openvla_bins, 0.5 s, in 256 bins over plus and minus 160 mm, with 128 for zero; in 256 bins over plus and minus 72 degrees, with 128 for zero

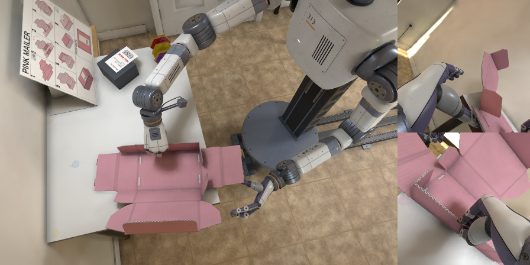R -125 55 972, 0 33 94, 15 93 -33, 0, tips 9 33 123, 21 46 124, 3 45 121, -12 44 120, -28 49 109. L 123 213 920, -100 -7 1, 7 -87 49, 96, tips 14 13 123, 21 -106 124, 4 -106 126, -12 -107 122, -28 -102 104. Camera 1761, -2 -40 -92

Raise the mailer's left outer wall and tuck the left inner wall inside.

128 128 128 128 128 128 0 128 128 128 128 128 128 129 127 127 128 128 128 128 128 128 71 130 108 142 137 132 255 129 128 128 128 128 128 128 128 128 128 128 128 128 128 128
